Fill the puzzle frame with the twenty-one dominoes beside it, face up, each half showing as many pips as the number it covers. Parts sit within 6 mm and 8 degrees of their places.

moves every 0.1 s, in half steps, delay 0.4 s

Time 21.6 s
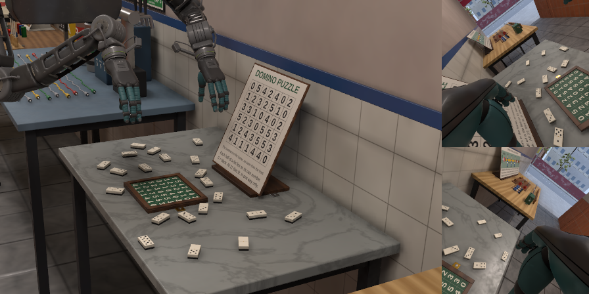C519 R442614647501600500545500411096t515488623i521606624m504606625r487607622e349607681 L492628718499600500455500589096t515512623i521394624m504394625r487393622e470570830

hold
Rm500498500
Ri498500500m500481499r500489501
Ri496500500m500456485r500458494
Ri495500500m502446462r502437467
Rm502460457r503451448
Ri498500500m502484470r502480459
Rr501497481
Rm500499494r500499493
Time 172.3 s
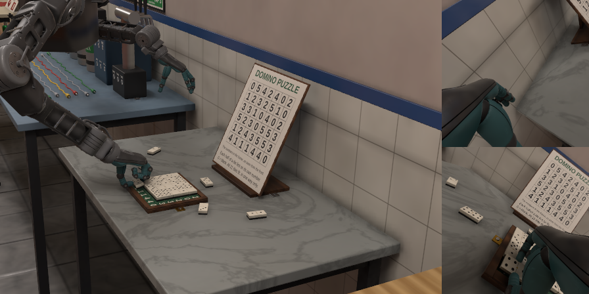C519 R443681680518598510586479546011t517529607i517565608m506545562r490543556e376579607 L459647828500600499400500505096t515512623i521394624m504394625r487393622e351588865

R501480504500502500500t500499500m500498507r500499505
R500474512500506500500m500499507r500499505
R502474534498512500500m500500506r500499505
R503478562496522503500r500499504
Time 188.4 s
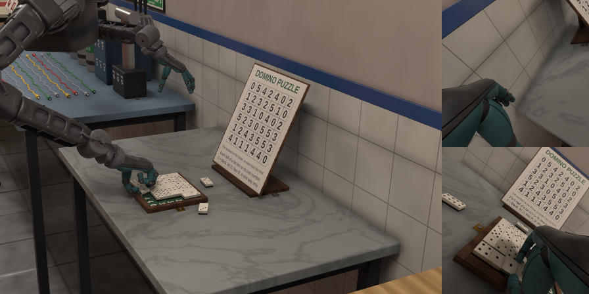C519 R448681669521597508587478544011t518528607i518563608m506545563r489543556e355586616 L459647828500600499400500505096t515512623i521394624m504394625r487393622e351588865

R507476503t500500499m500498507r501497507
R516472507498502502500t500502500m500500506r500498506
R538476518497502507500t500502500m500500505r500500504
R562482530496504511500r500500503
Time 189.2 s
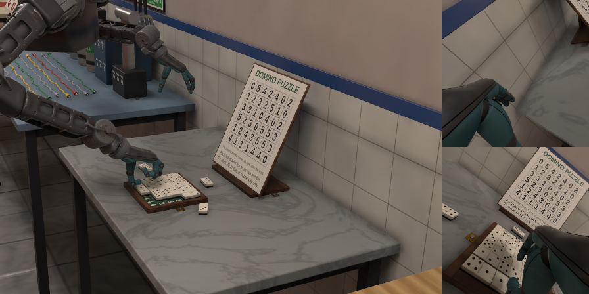C519 R453675672518598507588481543019t517523607i517570608m506543572r490540564e359585614 L459647828500600499400500505096t515512623i521394624m504394625r487393622e351588865

R601502551493506519500
R595506544493506518500
R575514535494504513500
R551518525496502509500
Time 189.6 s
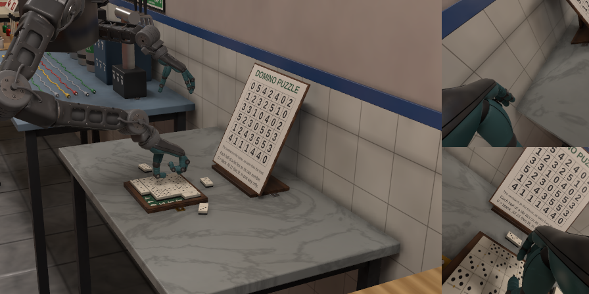C519 R470673680507600501591493540018t517523607i517570608m506543574r490540566e374600619 L459647828500600499400500505096t515512623i521394624m504394625r487393622e351588865

R529520515497502505500
R511522504
R502516500
R498508498
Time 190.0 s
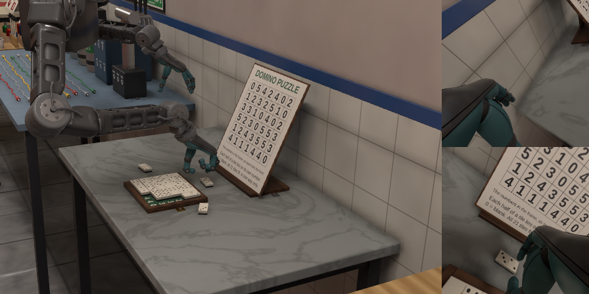C519 R490675690493600497592508537018t517523607i517570608m506543574r490540566e394615633 L459647828500600499400500505096t515512623i521394624m504394625r487393622e351588865

hold
hold
hold
R501508506503500495500
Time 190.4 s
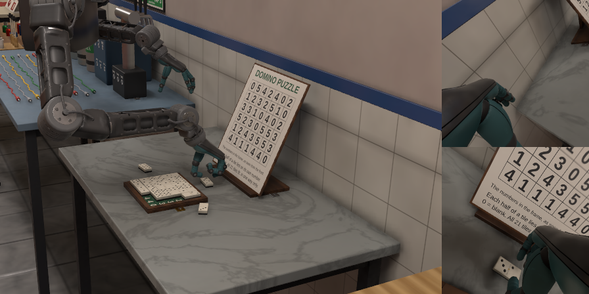C519 R494679691490599496592510537018t517523607i517570608m506543574r490540566e399618637 L459647828500600499400500505096t515512623i521394624m504394625r487393622e351588865

R502516514504500491500
R500522512503500493500
R499522504
hold
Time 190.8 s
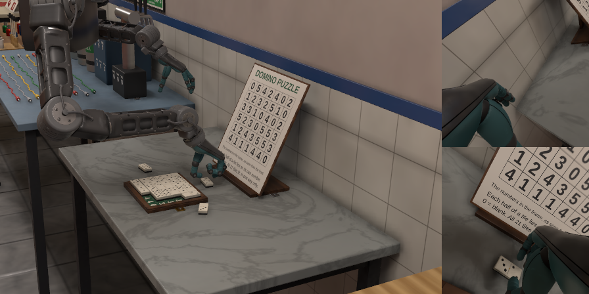C519 R494679692491600496593509537018t517523607i517570608m506543574r490540566e398618637 L459647828500600499400500505096t515512623i521394624m504394625r487393622e351588865

R500504498
R500500500
hold
hold
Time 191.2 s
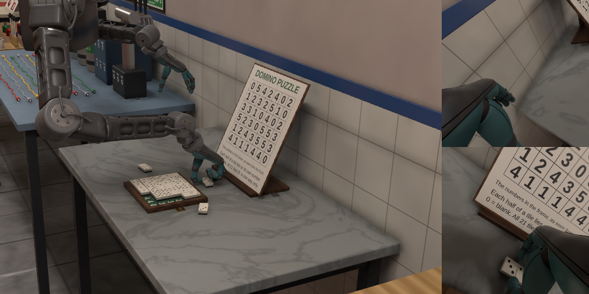C519 R494684693495600498593505537018t517523607i517570608m506543574r490540566e397619639 L459647828500600499400500505096t515512623i521394624m504394625r487393622e351588865

hold
Rt501512500i502488500
hold
Ri501494499
Rt500498498
Rt500500497i500495496m500500498r500501499
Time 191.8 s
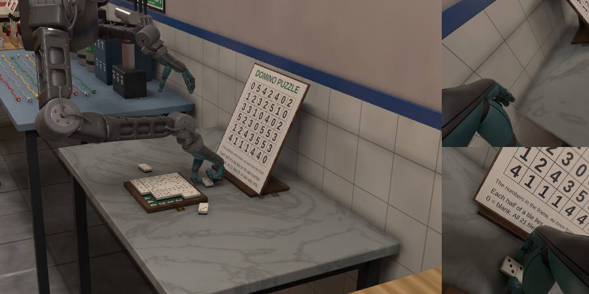C519 R494684693495600498593505537018t517523607i517570608m506543574r490540566e397619639 L459647828500600499400500505096t515512623i521394624m504394625r487393622e351588865

Rt500502497i501493496m500500497r500500497
R500498500t501504498m500500497r500500497
R500494500t500504498m500500497r500500497
R500480498500498500500m500500497r500500497
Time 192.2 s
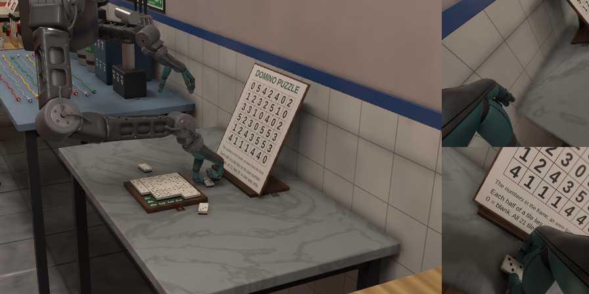C519 R494684693495600498593505537010t517529608i518565609m506543574r490540566e397619639 L459647828500600499400500505096t515512623i521394624m504394625r487393622e351588865

R497462494500494500500m500500497r500500497
R493454485500482500500m500500497r500500497
R485458472502466500500
R477472460502450500500m500500497r500501498
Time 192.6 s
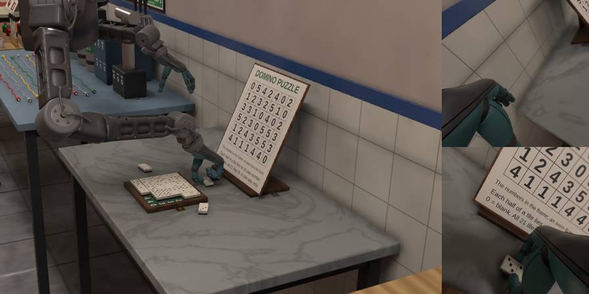C519 R494683693495600498593505537011t518528607i518564608m506543570r490540562e397619639 L459647828500600499400500505096t515512623i521394624m504394625r487393622e351588865

R469486451500434502500
R468494445500428502500
R467498441502426502500m500501498r500501498e511450459
R465500441502424502500e508468476
